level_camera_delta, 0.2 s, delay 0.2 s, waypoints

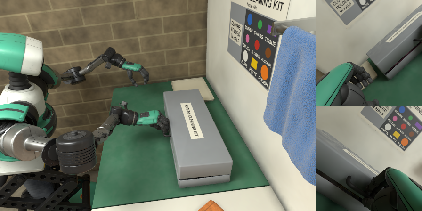R -34 621 766, 53 84 5, 84 -53 7, 0, tips 15 37 124, 21 52 124, 4 52 124, -13 53 121, -27 52 109. L -149 548 1067, 24 97 -6, -96 25 11, 37, tips 15 -21 125, 21 -73 125, 4 -73 125, -12 -73 121, -28 -76 109. Base. Camera 707, -5 55 84, 100 10 0

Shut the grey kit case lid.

R495505500500500501500t500515494i499497499m500498499r501494497l501496499 L499499500500500500501t499501499i500499500m500499499l500500500 B500500500
